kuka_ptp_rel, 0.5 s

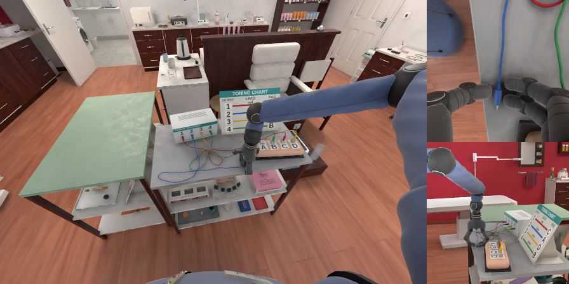R joints 93 38 -117 112 -66 -7 160, 662 -192 2, 0 0 -100, 100 4 0, 18, tips 0 -21 159, 15 19 160, -15 20 160. Torso joints 777. Base. Camera 138 -8 745, 70 -1 -71, -2 -100 0

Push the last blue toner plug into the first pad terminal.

PTP_REL {A1 0.15, A2 -0.05, A3 0.20, A4 -0.20, A5 -0.22, A6 0.32, A7 -0.10}
GRIP(9.0)
SET_thumb({thumb_x 0.0, thumb_y 4.0, thumb_z -0.5})
SET_index({index_x 0.0, index_y -5.8, index_z -0.6})
SET_middle({middle_x 0.0, middle_y -5.6, middle_z -0.8})
